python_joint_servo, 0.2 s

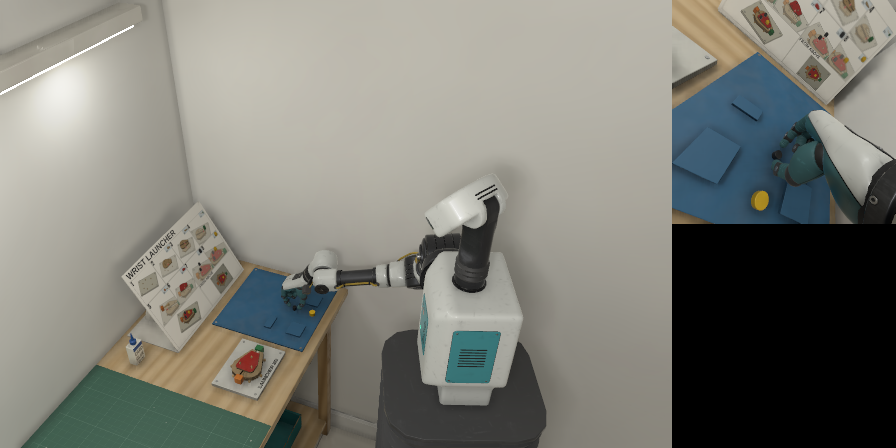R joints -5 43 80 32 -41 20, 401 -550 21, 0 0 -100, 94 -35 0, 12, tips 15 28 124, 15 66 125, 6 44 74, -10 40 66, -21 39 60. Torso joints 453. Base. Camera 251 935 1450, 1 -80 -59, -100 -2 1
arm.servo_j([-0.092, 0.747, 1.389, 0.553, -0.724, 0.343])
arm.gripper.move(0.012)
arm.move_thumb(0.015, 0.028, 0.124)
arm.move_index(0.015, 0.066, 0.125)
arm.move_middle(0.006, 0.044, 0.074)
arm.move_ring(-0.010, 0.040, 0.066)
arm.move_little(-0.021, 0.039, 0.060)
torso.move(0.453)
base.move(0.000, 0.000, 0.000)

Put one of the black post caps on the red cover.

arm.servo_j([-0.091, 0.739, 1.379, 0.546, -0.716, 0.339])
arm.gripper.move(0.007)
arm.move_thumb(0.015, 0.031, 0.124)
arm.move_index(0.015, 0.062, 0.125)
arm.move_little(-0.021, 0.039, 0.059)
